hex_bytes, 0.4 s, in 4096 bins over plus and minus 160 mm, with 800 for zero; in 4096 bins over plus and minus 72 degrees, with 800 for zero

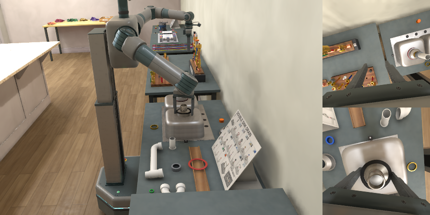R 116 847 1749, -1 100 0, -94 0 33, 107. L 204 558 2351, 0 100 0, -10 0 -99, 67. Base. Camera 984, -2 42 91, 100 4 0

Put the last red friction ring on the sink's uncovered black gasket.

80D8018078007FF8001378008008008008008007AC800800800
